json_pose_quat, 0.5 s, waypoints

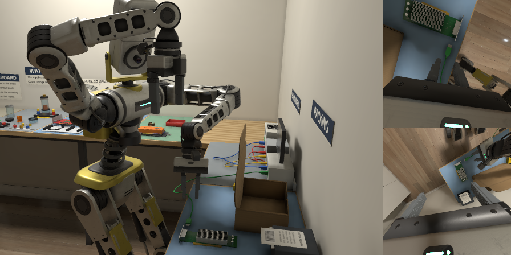R 370 -284 428, 0 0 -100, 0 100 0, 110. L 344 -96 89, 11 -28 -95, -93 -37 0, 31. Base. Camera 777 -997 596, -42 87 -27, 90 43 1
{"right": {"position": [0.370, -0.284, 0.428], "rotation": [0.000, 0.001, 1.000, 0.000], "gripper": 0.110}, "left": {"position": [0.344, -0.096, 0.089], "rotation": [0.084, 0.817, -0.557, 0.125], "gripper": 0.031}, "base": [0.000, 0.000, 0.000]}

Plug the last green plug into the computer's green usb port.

{"right": {"position": [0.369, -0.284, 0.428]}, "left": {"position": [0.351, -0.117, 0.042], "rotation": [0.112, 0.789, -0.583, 0.155]}}
